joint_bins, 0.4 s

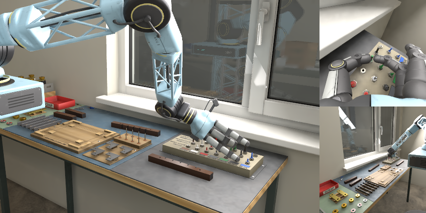R joints 71 71 44 110 28 -72 35, 633 -564 60, 36 -81 -47, -86 -48 16, 4, tips 0 -16 158, 30 96 176, 0 12 160, -30 96 176. Torso joints 513. Camera -449 -945 509, 80 53 -27, 55 -83 2

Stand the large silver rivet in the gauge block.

128 120 132 132 135 129 126 24 128 127 128 128 144 117 128 130 128 128 144 117 128
